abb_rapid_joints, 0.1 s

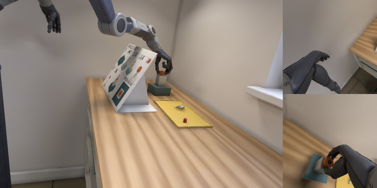R joints 4 49 2 33 -33 -60 59, 675 -339 971, 0 0 -100, 59 -81 0, 29, tips 16 25 124, 24 70 125, 6 69 125, -10 41 64, -21 39 57. L joints 62 43 -93 131 11 -109 70, 387 200 1131, 0 -1 -100, -91 -42 0, 96, tips 15 12 123, 21 -106 124, 4 -106 125, -13 -107 122, -28 -104 102. Torso joints 788. Base. Camera -421 -699 1184, 88 38 -30, 43 -90 12
T_ROB_R: MoveAbsJ [4.4,49.3,2.5,33.3,-33.2,-59.8,58.8], vmax, fine, tool0;
T_ROB_R: g_MoveTo 29.4;
T_ROB_R: Set_thumb [16.1,25.4,124.2];
T_ROB_R: Set_index [23.6,70.2,124.8];
T_ROB_R: Set_middle [6.0,69.4,124.8];
T_ROB_R: Set_ring [-10.0,40.6,63.9];
T_ROB_R: Set_little [-21.3,39.0,57.3];
T_ROB_L: MoveAbsJ [61.9,43.1,-92.7,131.4,11.0,-108.7,69.7], vmax, fine, tool0;
T_ROB_L: g_MoveTo 96.0;
T_ROB_L: Set_thumb [15.1,12.0,123.1];
T_ROB_L: Set_index [21.1,-105.7,124.2];
T_ROB_L: Set_middle [4.0,-106.2,125.3];
T_ROB_L: Set_ring [-12.5,-106.9,121.5];
T_ROB_L: Set_little [-28.1,-104.4,102.2];
Set_torso [788.3];
Set_base [0.0,0.0,0.0];

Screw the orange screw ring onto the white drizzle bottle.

T_ROB_R: MoveAbsJ [13.3,44.1,-8.8,42.5,-11.7,-52.9,30.5], vmax, fine, tool0;
T_ROB_R: g_MoveTo 14.4;
T_ROB_R: Set_thumb [16.8,39.8,120.7];
T_ROB_R: Set_index [22.6,62.4,124.1];
T_ROB_R: Set_middle [5.9,62.1,123.0];
T_ROB_R: Set_ring [-10.0,40.6,61.1];
T_ROB_R: Set_little [-20.6,38.9,56.2];
T_ROB_L: MoveAbsJ [61.9,43.1,-92.7,131.3,10.9,-108.6,69.7], vmax, fine, tool0;
Set_base [0.1,0.1,0.0];
